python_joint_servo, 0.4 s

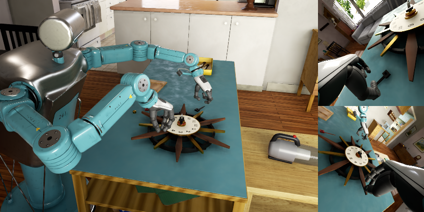R joints 109 39 -67 104 79 -76 19, 618 -101 143, 0 0 -100, 71 70 0, 7, tips 15 36 124, 24 58 125, 6 57 125. L joints 115 48 -96 59 112 -53 -31, 741 348 34, -1 0 -100, -82 58 1, 16, tips 17 -25 106, 17 -69 107, 6 -43 74. Torso joints 56. Base. Camera 772 -893 655, -18 87 -47, 98 21 1
right.servo_j([1.910, 0.672, -1.171, 1.808, 1.380, -1.320, 0.338])
right.gripper.move(0.007)
right.move_thumb(0.015, 0.036, 0.124)
right.move_index(0.024, 0.058, 0.125)
right.move_middle(0.006, 0.057, 0.125)
left.servo_j([2.003, 0.832, -1.677, 1.023, 1.948, -0.927, -0.544])
left.gripper.move(0.016)
left.move_thumb(0.017, -0.025, 0.106)
left.move_index(0.017, -0.069, 0.107)
left.move_middle(0.006, -0.043, 0.074)
torso.move(0.056)
base.move(0.000, 0.000, 0.000)

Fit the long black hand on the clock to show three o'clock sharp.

right.gripper.move(0.006)
left.servo_j([2.005, 0.851, -1.690, 1.083, 1.921, -0.901, -0.494])
left.move_thumb(0.017, -0.025, 0.107)
